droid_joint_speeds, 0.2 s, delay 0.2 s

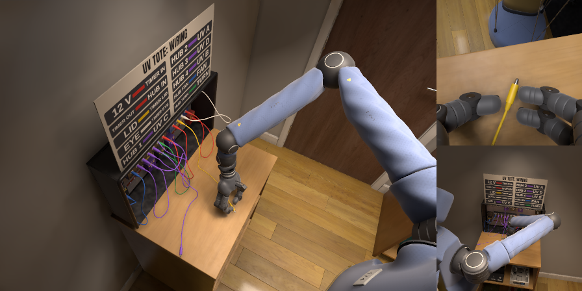R joints 98 29 -126 106 -58 20 71, 612 -123 8, -35 9 -93, -4 99 11, 19, tips 0 -22 158, 15 20 160, -15 20 160. Torso joints 775. Base. Camera 311 341 1132, 41 -45 -79, -68 -73 7

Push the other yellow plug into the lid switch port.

[0.00, 0.00, 0.00, 0.00, 0.00, 0.00, 0.00, 0.94, 0.000, 0.017, 0.000, 0.000, -0.018, 0.000, 0.000, -0.018, -0.001, 0.000, 0.000, 0.000, 0.00]
